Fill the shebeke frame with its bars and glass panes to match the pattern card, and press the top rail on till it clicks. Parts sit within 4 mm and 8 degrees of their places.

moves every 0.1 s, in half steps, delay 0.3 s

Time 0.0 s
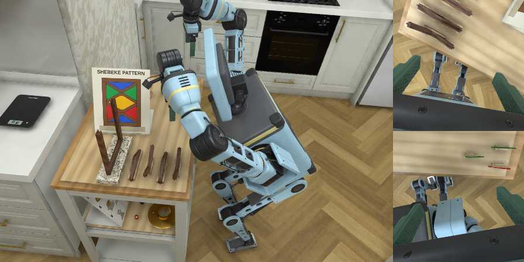C545 R499678557499600500481500598110e551662599 L482696472500600500481500598110e516677413

hold
R500496500 L500496500
R502490500e500492502 L502488500e500492502
R502480500e500482504 L502480500e502480500
R502470500e500472504 L502470500e506470502
R502462500e502464500 L500462500e508462504
R500456500e502458498 L500454500e510456506
R500448500500500502500e504454492 L500448500500500502500e510452510
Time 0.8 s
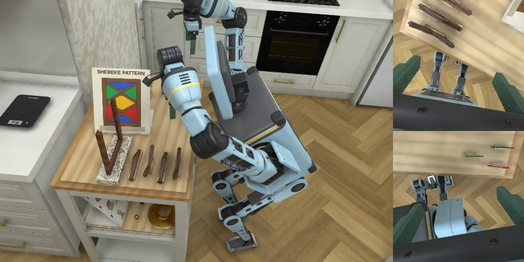C545 R500674557499600500481500598110e551660599 L482692472500600500481500598110e517674413

R500450500e506454490 L500450500e512454510
R502456502e506458492 L502456500e510458508
R500462502e502462498 L502462502e506462504
R500462500e502462498 L500462502e506462504
R500462500e502462500 L498462500e506462504
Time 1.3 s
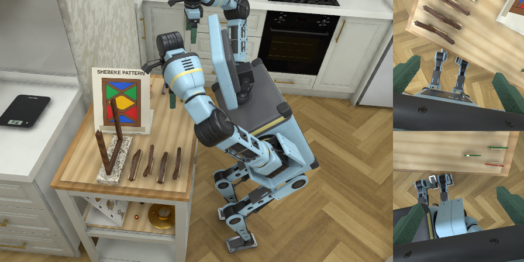C545 R500662557498600500481500598110e552648598 L482680472500600500481500598110e520662415

R502460500e502460498 L500460498e508460504
R500458500e504458496 L502458500e510456506
R500458500e502460498 L502458500e508458504
R502458500e502460500 L500458500e506458504
R502458500e502458500 L500456500e508456506
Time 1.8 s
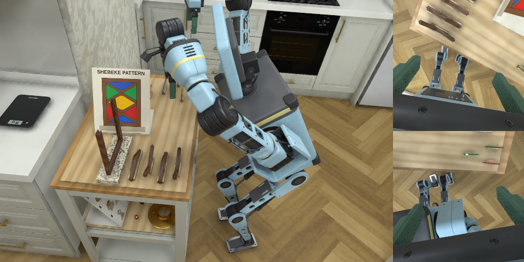C545 R500650557498600500481500598110e553637597 L483668472499600500481500598110e522651417

R500456500e502458500 L502456500e510456506
R502456500e500458502 L502456500e508456506
R502458500e502456504 L500458500500500502500e506458504
R500458500500500502500e504454502 L500456500e508456506
R500458500e508454500 L500458500e510456508
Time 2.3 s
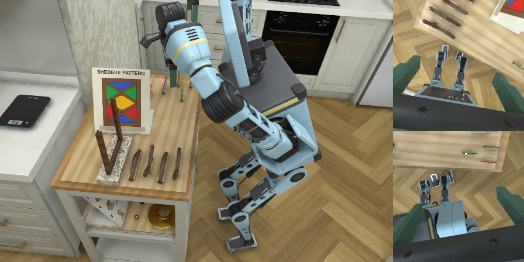C545 R501638557498600500481500598110e554625597 L483655472499600500481500598110e524639418

R502460500e508454500 L502460502e510458508
R500460500e506454500 L500460500e510460508
R498462500e506454500 L498462500e510460508
R498466500e506454500 L498468500e510464508
R496474500500500498500e504456502 L498476500500500498500e510468508
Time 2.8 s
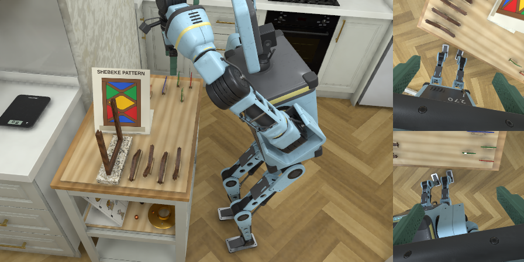C545 R501626557497600500481500598110e555613597 L483644472499600500481500598110e526627420

R494484500e500464502 L496486498e510474508
R492494498500500498500e496482500 L492496498500500498500
R494502500 L494506498
R496500500 L498502500
hold
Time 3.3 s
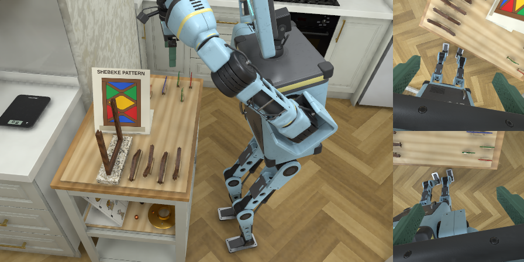C545 R500619557498600500481500598110e556601597 L482637472500600500481500598110e529618422

hold
hold
R490498520500508500460e488508512 L510502480e510494472
R473500542500518500460e476518520 L519510456e525486440
R457506563500530498460e474518520 L529524430e541484411
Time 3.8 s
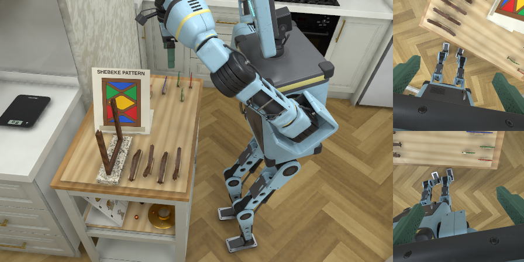C545 R499619557499600500481500598110e555600597 L482638472500600500481500598110e529618422

R445516579500540498460 L539538413e544500393
R437538577500548498460 L543544409502500502500e540516389
R435568567500552498468 L539550415e533528400
R443590543502552500500 L529538434500500500500e531522428
R454608521502550500500 L519526458
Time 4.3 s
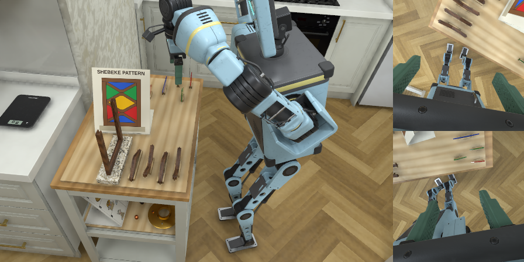C545 R490621570500600500502500600062e550604601 L488643458500600500481500598110e536616404

R462614507500546500500 L510510480
R466614498498544500500e476534530
R466616494500542500500e470534526 L500500500
R466616494500542500500
R466616492498542500500
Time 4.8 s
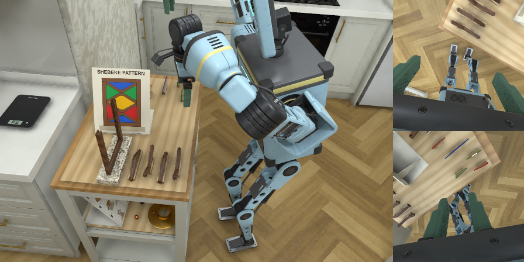C545 R474649580501600499552500585030e544611607 L495652442500600500481500598110e543622387

R466616492498542500500
R466616494498542500500
R466616494498542502500
R466616494500542502500
R466614494500542500500e448538493
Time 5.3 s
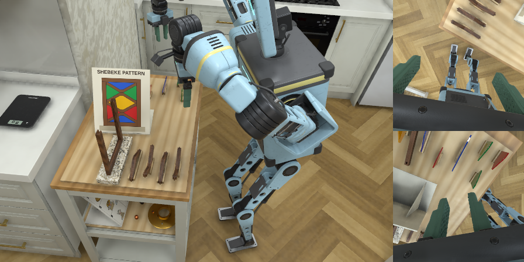C545 R465682578502600497582500558030e535618611 L495653442500600500481500598110e543622387

R466616494498542500500e444546493
R464616495498542502500
R466606496500540502500
R470598496500536502500e452550487
R476574496498528502500e466546496
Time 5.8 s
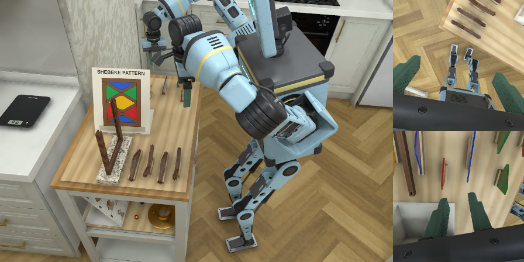C545 R455715576501600495598500520030e521627608 L495652442500600500481500598110e543622387

R482550498498520502500e478528494
R492524498e486514494
R496502498e496502498
hold
hold
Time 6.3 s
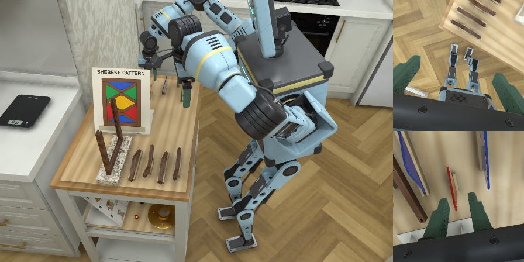C545 R449736575500600494600500494030e509639604 L495653442500600500481500598110e543622387

R484504516
R468506532
R451508549500502500500
R441512561
R439518561
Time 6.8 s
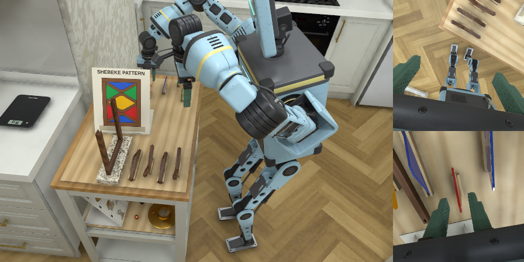C545 R447737576499600494600501494030e508640604 L495653442500600500481500598110e543622387

R445526553500502502500
R463538535
R484548518
R494550504
R498546500
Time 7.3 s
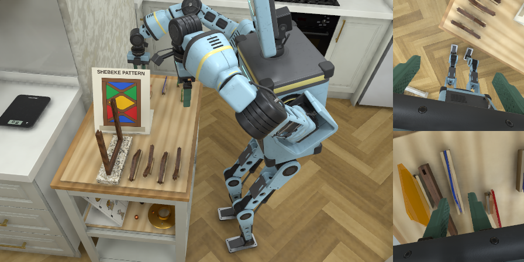C545 R432742592499600493600501492030e502652602 L495653442500600500481500598110e543622387

R500536500
R500526502
R500512500
hold
R500500500
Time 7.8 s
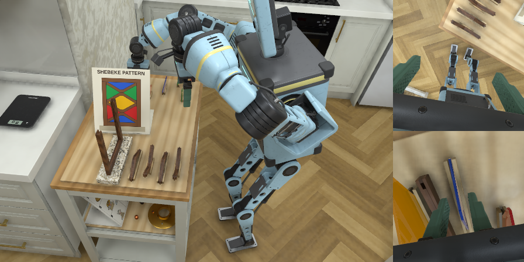C545 R430754593498600494600501492030e499661600 L495652442500600500481500598110e543622387

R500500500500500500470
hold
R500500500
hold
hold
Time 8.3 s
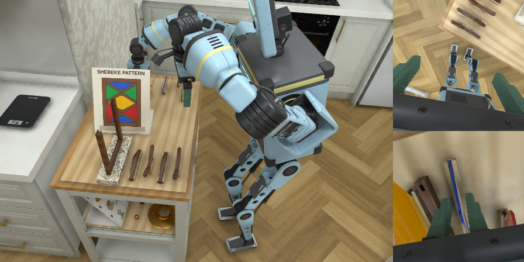C545 R430755593498600494600501492016e498662600 L495652442500600500481500598110e543622387

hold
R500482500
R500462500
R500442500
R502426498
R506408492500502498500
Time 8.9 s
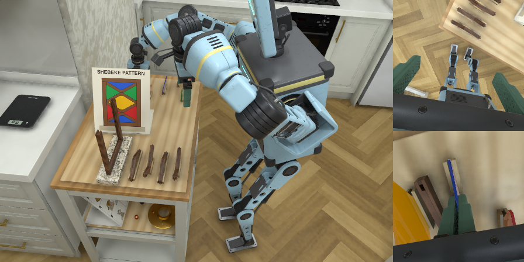C545 R430755593498600494600501492003e499661600 L495653442500600500481500598110e543622387

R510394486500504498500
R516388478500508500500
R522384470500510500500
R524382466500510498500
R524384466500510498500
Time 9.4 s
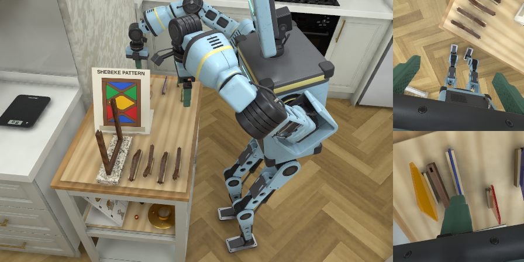C545 R431731592498600494600502490000e504648603 L495652442500600500481500598110e543622387

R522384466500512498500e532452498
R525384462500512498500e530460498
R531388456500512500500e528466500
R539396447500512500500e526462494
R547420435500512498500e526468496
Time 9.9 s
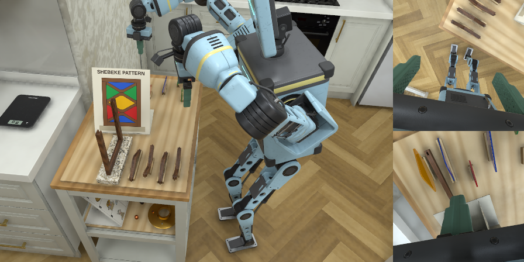C545 R438699583497600494598502480000e514631604 L495653442500600500481500598110e543622387

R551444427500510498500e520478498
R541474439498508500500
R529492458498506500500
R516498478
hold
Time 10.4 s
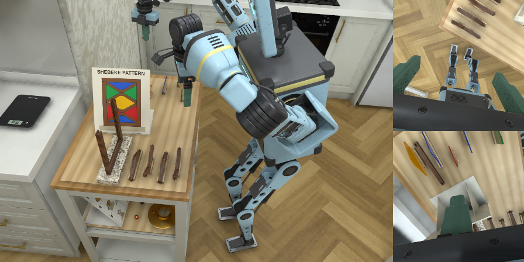C545 R448675569497600495595501470000e521622604 L495652442500600500481500598110e543622387

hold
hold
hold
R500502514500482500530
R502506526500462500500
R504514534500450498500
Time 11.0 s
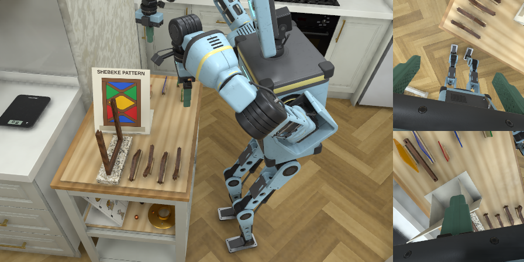C545 R454673561497600494594501467000e523620603 L495652442500600500481500598110e543622387

R505522536500442498500
R504528532500438500500
R504532528500438500500
R504536526500438500500
R504538526500438500500
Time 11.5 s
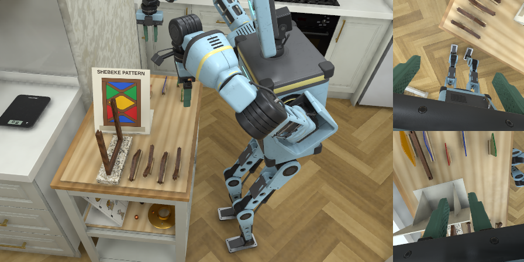C545 R455676568499600493600501502030e523625608 L495652442500600500481500598110e543622387

R504540526500438500500
R504542524500440500500
R504544522500440500500
R502544522500438500500
R502544524500438500500
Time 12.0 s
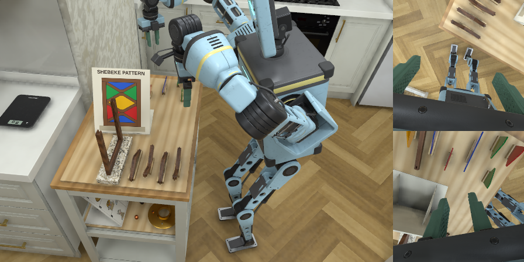C545 R455686576503600495581501558030e523633614 L495652442500600500481500598110e543622387

R502544524500438500500
R504544522500438500500
R504544522502438500500
R502544522502438500500
R502544524500438500500e502530514
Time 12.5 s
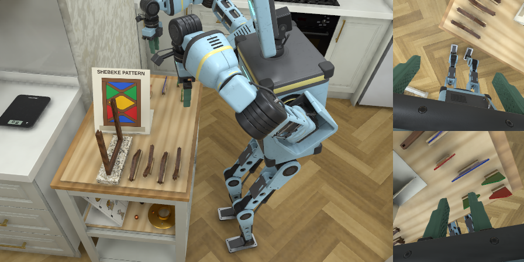C545 R456698582505600497535501594030e523640618 L495652442500600500481500598110e543622387

R502544524500438500500
R502544524500438500500
R502542522500440500500
R502544522500438500500 L500500500
R502544522500438500500
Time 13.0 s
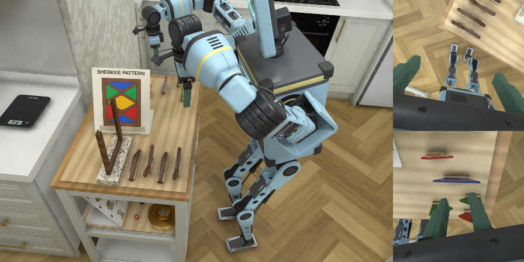C545 R457711589505600502476500597030e523647622 L495653442500600500481500598110e543622387

R502544524500438500500
R502544524500438500500
R502544522500438500500
R502544522500440500500
R502542522500442500500
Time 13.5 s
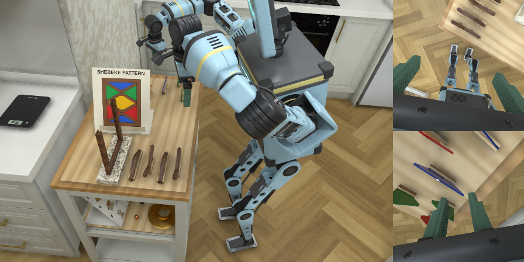C545 R457723595503600504426499567030e524653624 L495652442500600500481500598110e543622387

R500536520500450500500
R500528514500462500500
R500514508500478500500
hold
hold
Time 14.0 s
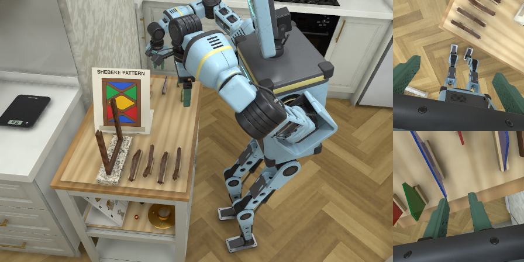C545 R457734601500600506402499518030e526657626 L495652442500600500481500598110e543622387

hold
R484506490
R464512479e462494473
R442520471e443498457
R428526465
